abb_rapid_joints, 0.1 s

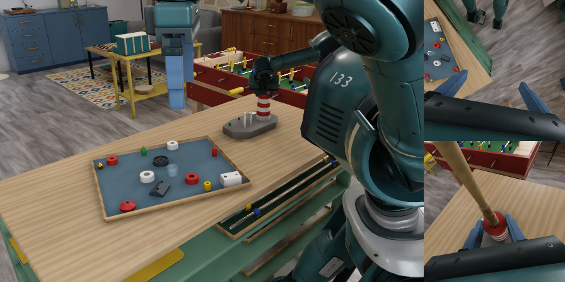R joints 92 118 -110 111 36 -80 -77, 182 -707 136, -10 -70 -70, -99 13 1, 46. L joints 148 35 -115 96 -44 98 -126, 383 163 452, 0 0 -100, 0 100 0, 110. Torso joints 429. Base. Camera 308 679 622, 6 -89 -45, -100 -6 -1
T_ROB_R: MoveAbsJ [91.8,117.9,-110.3,110.8,36.1,-79.8,-76.9], vmax, fine, tool0;
T_ROB_R: g_MoveTo 45.6;
T_ROB_L: MoveAbsJ [147.9,35.2,-115.0,96.1,-44.1,98.1,-126.2], vmax, fine, tool0;
T_ROB_L: g_MoveTo 110.0;
Set_torso [429.3];
Set_base [0.0,0.0,0.0];

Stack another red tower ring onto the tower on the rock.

T_ROB_R: MoveAbsJ [91.8,117.9,-110.5,110.7,36.0,-79.7,-76.8], vmax, fine, tool0;
T_ROB_R: g_MoveTo 59.6;
T_ROB_L: MoveAbsJ [147.9,35.1,-115.0,96.1,-44.0,98.1,-126.2], vmax, fine, tool0;
Set_base [-0.1,0.1,0.0];
